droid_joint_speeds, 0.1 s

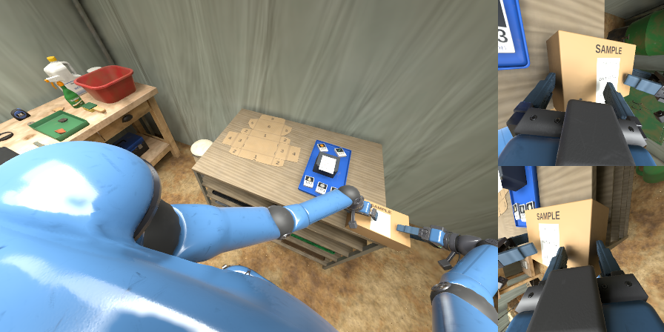R joints 36 46 37 39 -91 -47, 623 -436 875, 27 58 -77, 23 -81 -53, 58. L joints -37 42 44 18 -50 25, 617 -262 877, 32 -55 -77, -17 -83 52, 94. Torso joints 688. Base. Head 30 51. Camera 96 37 1607, 54 31 -78, 49 -87 0

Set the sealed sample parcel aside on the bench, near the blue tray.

[0.00, -0.02, 0.05, 0.00, -0.02, 0.02, 0.40, 0.00, -0.02, 0.04, -0.01, -0.02, 0.01, 0.00, -0.001, 0.000, 0.000, 0.00, 0.00, 0.00]
